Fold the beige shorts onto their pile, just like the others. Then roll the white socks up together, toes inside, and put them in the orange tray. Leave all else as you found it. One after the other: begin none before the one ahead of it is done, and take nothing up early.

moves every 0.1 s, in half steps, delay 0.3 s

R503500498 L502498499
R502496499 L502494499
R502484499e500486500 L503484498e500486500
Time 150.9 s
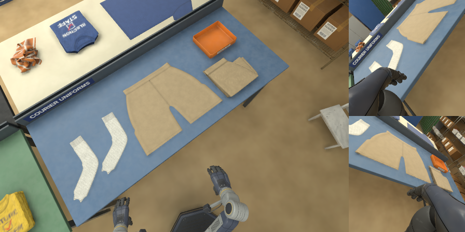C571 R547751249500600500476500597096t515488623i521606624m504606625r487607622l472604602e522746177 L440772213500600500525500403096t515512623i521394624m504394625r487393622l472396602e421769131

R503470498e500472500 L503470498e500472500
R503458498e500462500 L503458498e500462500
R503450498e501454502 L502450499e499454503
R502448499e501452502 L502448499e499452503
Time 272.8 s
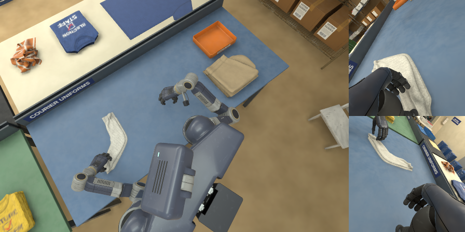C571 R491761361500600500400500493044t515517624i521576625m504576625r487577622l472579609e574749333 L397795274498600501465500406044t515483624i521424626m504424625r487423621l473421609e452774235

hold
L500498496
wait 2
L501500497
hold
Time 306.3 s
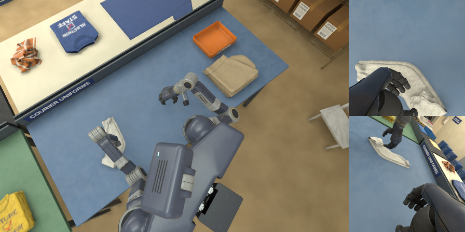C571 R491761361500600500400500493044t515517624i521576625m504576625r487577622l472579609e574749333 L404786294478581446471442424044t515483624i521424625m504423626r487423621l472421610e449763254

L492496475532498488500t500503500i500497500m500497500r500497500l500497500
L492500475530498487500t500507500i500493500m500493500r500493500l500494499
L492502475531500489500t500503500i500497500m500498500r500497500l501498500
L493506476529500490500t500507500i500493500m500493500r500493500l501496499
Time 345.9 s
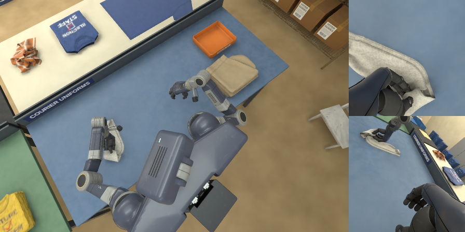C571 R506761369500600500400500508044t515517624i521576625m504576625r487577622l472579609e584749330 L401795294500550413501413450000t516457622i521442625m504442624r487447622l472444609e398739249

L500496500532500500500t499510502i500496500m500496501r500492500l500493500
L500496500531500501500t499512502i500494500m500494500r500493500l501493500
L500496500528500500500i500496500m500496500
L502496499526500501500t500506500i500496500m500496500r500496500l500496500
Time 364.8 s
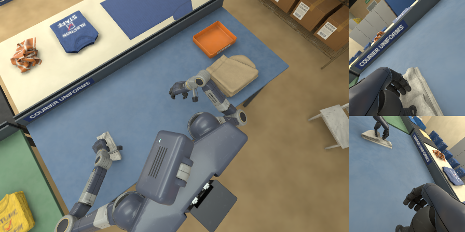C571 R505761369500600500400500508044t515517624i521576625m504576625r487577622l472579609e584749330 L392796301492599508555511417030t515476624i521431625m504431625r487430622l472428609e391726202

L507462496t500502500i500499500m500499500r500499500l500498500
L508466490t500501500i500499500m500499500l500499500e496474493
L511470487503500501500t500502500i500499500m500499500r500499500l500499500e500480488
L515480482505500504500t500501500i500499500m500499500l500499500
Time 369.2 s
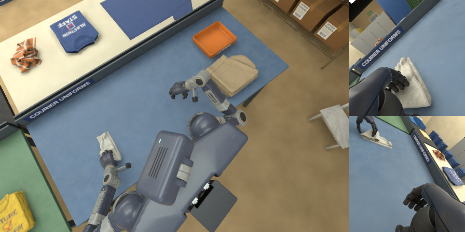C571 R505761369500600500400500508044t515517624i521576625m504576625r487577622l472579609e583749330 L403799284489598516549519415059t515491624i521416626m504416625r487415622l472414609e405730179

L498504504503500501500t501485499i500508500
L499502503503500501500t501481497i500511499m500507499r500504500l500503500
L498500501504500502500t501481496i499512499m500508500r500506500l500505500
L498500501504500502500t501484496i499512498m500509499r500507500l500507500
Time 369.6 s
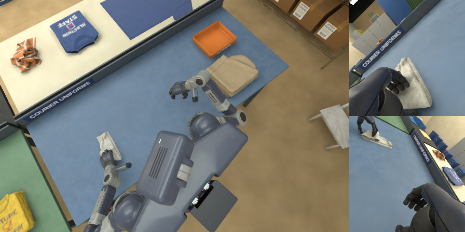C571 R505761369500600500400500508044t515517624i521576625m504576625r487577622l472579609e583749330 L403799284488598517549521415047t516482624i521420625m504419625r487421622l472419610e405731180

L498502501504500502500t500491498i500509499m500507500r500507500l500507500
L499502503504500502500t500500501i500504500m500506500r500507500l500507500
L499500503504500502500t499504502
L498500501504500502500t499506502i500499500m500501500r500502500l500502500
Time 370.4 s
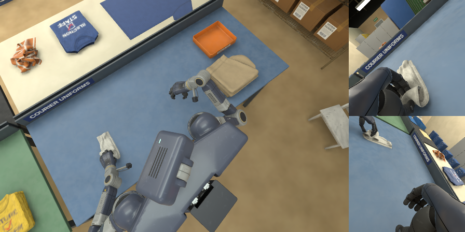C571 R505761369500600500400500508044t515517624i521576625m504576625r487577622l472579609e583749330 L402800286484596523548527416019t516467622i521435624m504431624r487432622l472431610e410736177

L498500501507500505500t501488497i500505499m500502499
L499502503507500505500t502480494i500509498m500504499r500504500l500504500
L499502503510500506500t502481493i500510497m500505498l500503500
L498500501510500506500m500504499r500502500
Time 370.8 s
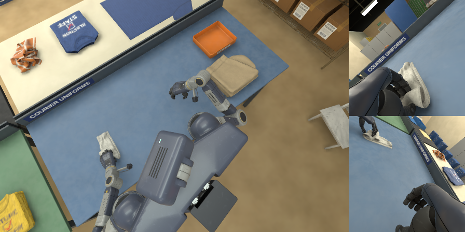C571 R506761369500600500400500508044t515517624i521576625m504576625r487577622l472579609e583749330 L401800287481594528547533418019t515468623i521435625m504433625r487435622l472433610e415740175

L500500500510500506500t501489496m500504499r500502500l500502500
L500500500513500506500e547526489
L498500501514500508500i500508498
L498498501511500507500t501489496i500509498m500504499r500501500l500501500e545524494
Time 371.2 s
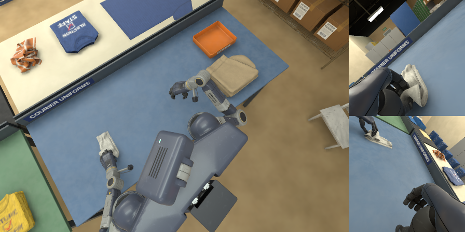C571 R505761369500600500400500508044t515517624i521576625m504576625r487577622l472579609e583749330 L401800288478591535545541421006t516459621i521438624m504436624r487438622l472436610e423746173

L501496502510500506500e533518497
L501496502506500503500t501489496r500502500l500502500
Lt501488496i499510497m501505499
Lt501488495r500502500
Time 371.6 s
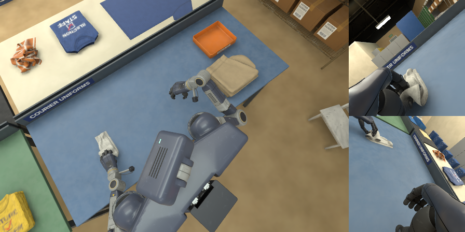C571 R506761369500600500400500508044t515517624i521576625m504576625r487577622l472579609e583749330 L400799289473586543542551425006t516458621i521438625m504436624r487439622l472437610e433751171

L501500497t501487495i499511497l500501500
Lr500502500
Lm500505498l500501500
Li500512496
Lt501486494m500506498l501501500
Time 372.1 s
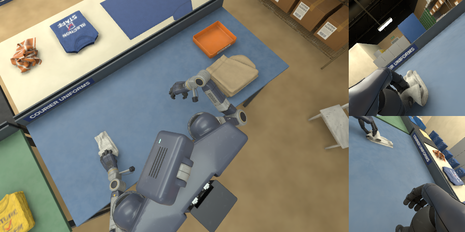C571 R505761369500600500400500508044t515517624i521576625m504576625r487577622l472579609e583749330 L400799289473586544542551425005t516458621i521438625m504437625r487441622l472439610e433751171

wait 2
L509496488499498498500e495486491
L516494476496498498500r500501500l500501500e493474483
L519490470494498497500
L521490472493498495500
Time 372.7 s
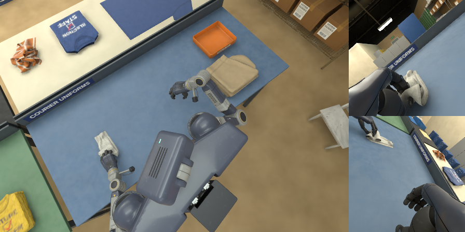C571 R505761369500600500400500508044t515517624i521576625m504576625r487577622l472579609e583749330 L401799289473586543543551425005t516458622i521438625m504438625r487442622l473440610e433751171

L517490478491498493500
L515488482489498493500
L511486484485498490500
L510486485481498488500
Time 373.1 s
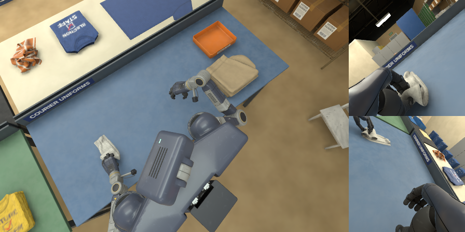C571 R506761369500600500400500508044t515517624i521576625m504576625r487577622l472579609e583749330 L405797282475589538546545424005t516458622i521438625m504438625r487442622l473441610e430743167

L509486488479500487500
L507484489476500486500
L505484493475498485500
L503486498474498483500t501485494
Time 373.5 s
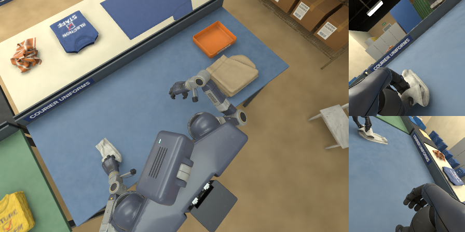C571 R505761369500600500400500508044t515517624i521576625m504576625r487577622l472579609e583749330 L407794279483595525550530419005t516458622i521439625m504438625r487442622l473441610e415732170

L503486501474498483500
L499486503475498485500
L496488505474498483500i499512496r500501499e447424575
L495488507474498483500t501484493m500505498
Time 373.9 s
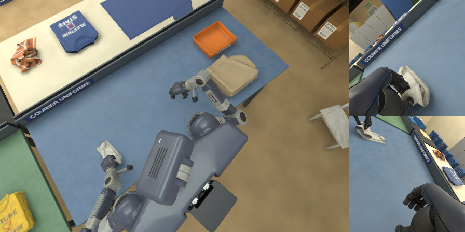C571 R505761369500600500400500508044t515517624i521576625m504576625r487577622l472579609e583749330 L408791277495600506553508416005t516459622i521439625m504438625r487442622l473441610e399718181

L494488510474496483500
L494488513473496481500
L492490514473498481500
L492490514473498481500
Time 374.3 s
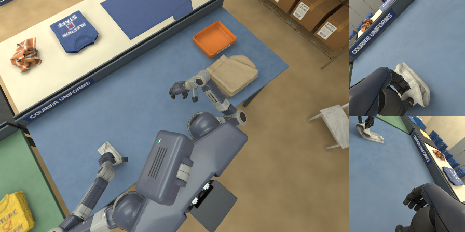C571 R505761369500600500400500508044t515517624i521576625m504576625r487577622l472579609e583749330 L408789278505599488554487417005t516459622i521439625m504439625r487443621l473441610e391705193

L492492514473496481500
L492494514473496481500e491488556
L492498514474498480500e494498557
L492500514474500480500
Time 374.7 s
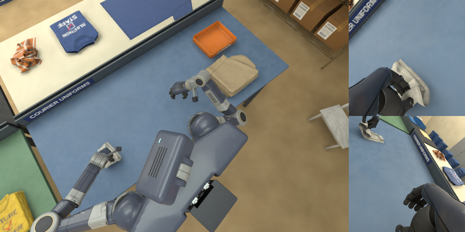C571 R505761369500600500400500508044t515517624i521576625m504576625r487577622l472579609e583749330 L406787281520592466552460425005t516459622i521440625m504439624r487443621l473441610e386694211

L492500514473500481500
L493502511473498481500
L493504511475498482500
L493502511476500484500
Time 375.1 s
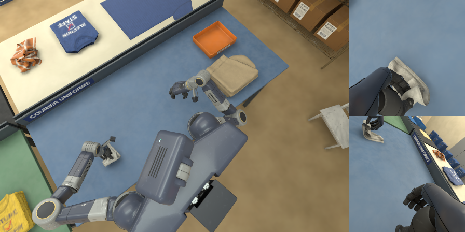C571 R505761369500600500400500508044t515517624i521576625m504576625r487577622l472579609e584749330 L404786284533579448545439435004t516459623i521440625m504439624r487443621l473441610e385696223

L492502514476500484500l500501500
L492504514476500484500
L493504511476500484500e510522557
L493504511479500484500
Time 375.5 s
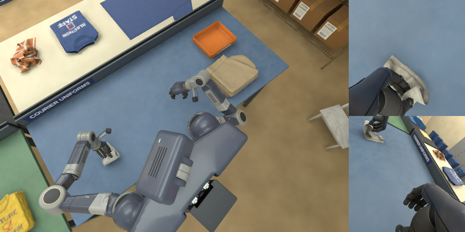C571 R506761369500600500400500508044t515517624i521576625m504576625r487577622l472579609e584749330 L403786287543563435537422449004t516459623i521440625m504439624r487443621l473441610e385701234

L493502511480500486500
L494504510480500486500
L494504510481502488500m500505499
L493502509481502488500
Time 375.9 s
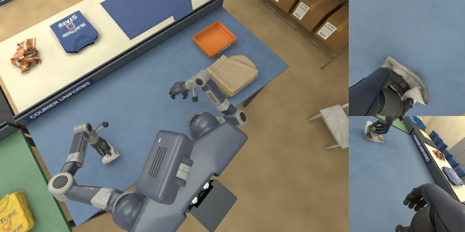C571 R506761369500600500400500508044t515517624i521576625m504576625r487577622l472579609e584749330 L401787289550546426526411463004t516459623i521440625m504439624r487443621l473442609e388707246

L493502509484500489500
L495504507485500490500r500501500
L495504507487500489500t502483493
L496502505488500491500
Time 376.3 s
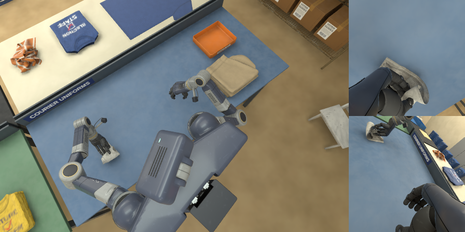C571 R506761369500600500400500508044t515517624i521576625m504576625r487577622l472579609e584749330 L400787291553532421518405474004t516459622i521440625m504440625r487443621l473442609e392712254

L498500501493502495500
hold
L501500497500500500500
hold
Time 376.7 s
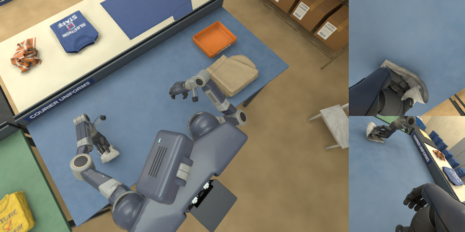C571 R506761369500600500400500508044t515517624i521576625m504576625r487577622l472579609e584749330 L399787293555520419512402484004t516459623i521440625m504440625r487444621l473442609e398718264

hold
L497500499500498500500
L491502505500494500500
L489504509500492500500
L487504510503492501500
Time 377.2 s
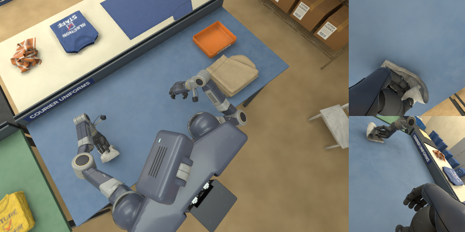C571 R506761369500600500400500508044t515517624i521576625m504576625r487577622l472579609e584749330 L399787293555520419511402484004t516459623i521440625m504440625r487444621l473442609e399719265

L484506509503494501500
L484508509504494502500
L488510507505492504500
L490512506506492506500
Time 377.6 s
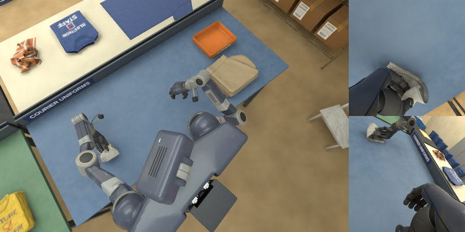C571 R506761369500600500400500508044t515517624i521576625m504576625r487577622l472579609e584749330 L396788296559520422512402484004t516459623i521440625m504440625r487444621l473442609e403723270

L490510506507494508500
L489508504507494508500
L490508503509494507500
L493508504507496505500
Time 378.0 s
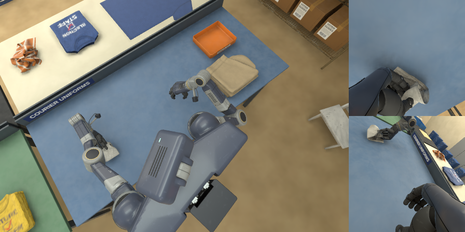C571 R506761369500600500400500508044t515517624i521576625m504576625r487577622l472579609e584749330 L394791298562524426516403482004t516459623i521440625m504440625r487444621l473442609e407725273

L497502502504498502500
hold
Li499512496
hold
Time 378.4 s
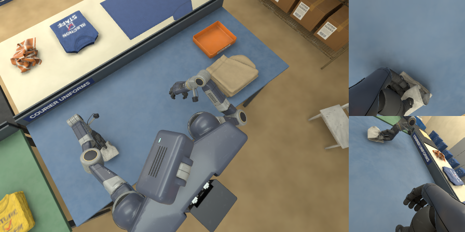C571 R506761369500600500400500508044t515517624i521576625m504576625r487577622l472579609e584749330 L391793301564531430521405477004t516459623i521440625m504440625r487444621l473442609e405725272

L500500496501500502500
L497500499507500508500t501489496i500509498m500504499r500499500l500499500
L497498502514500515500t500500499i500503500m500501500r500496500l500496500e449454444
L497496499521500520500t499508501i500499500m500499500r500494500l500494500
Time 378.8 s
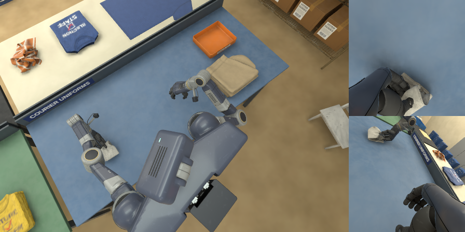C571 R506761369500600500400500508044t515517624i521576625m504576625r487577622l472579609e584749330 L391793301564531430521405477004t516459623i521440625m504440625r487444621l473442609e405725272

L500494496525500523500t499508502
L501492497526500524500t499509502i500497500m500498500r500496500l500496500
L502494499524500521500t500506501i500497500m500498500
L502496499521500520500m500497500r500498500l500498500e481466456
